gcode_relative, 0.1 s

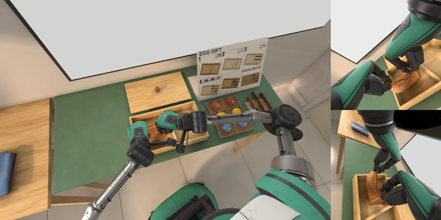R 464 -92 211, 8 4 -100, 86 50 9, 0, tips 17 38 125, 25 51 126, 6 48 126, -10 43 56, -22 42 51. L 490 -12 218, 9 -3 -100, -93 35 -9, 0, tips 15 -36 126, 24 -49 125, 8 -49 127, -10 -43 56, -22 -42 51. Base. Camera 247 55 909, 37 -27 -89, -57 -82 1

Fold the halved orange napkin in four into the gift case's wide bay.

T1 G91 G1 X-9.1 Y2.7 Z-8.9 A0.0 B-0.3 C0.0 S0.0
T2 G91 G1 X-9.6 Y2.5 Z-9.1 A-0.2 B-0.3 C0.1 S0.0
